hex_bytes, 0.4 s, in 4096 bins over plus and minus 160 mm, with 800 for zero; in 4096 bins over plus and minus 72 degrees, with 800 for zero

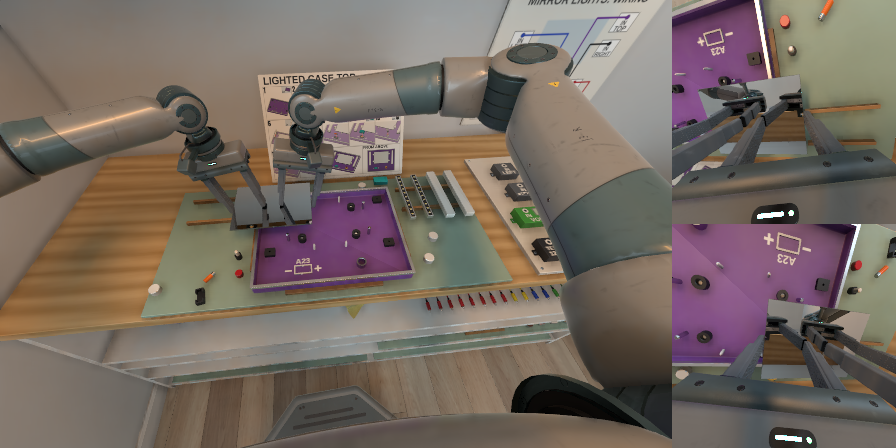R -99 497 485, -20 98 -1, -97 -20 -10, 71. L -230 497 472, 19 98 2, -97 20 -11, 72. Base. Camera 574, 0 78 63, 100 0 0

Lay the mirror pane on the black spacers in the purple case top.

8D74CD75080080080074E8DC4CD8AF80080080072F800800800
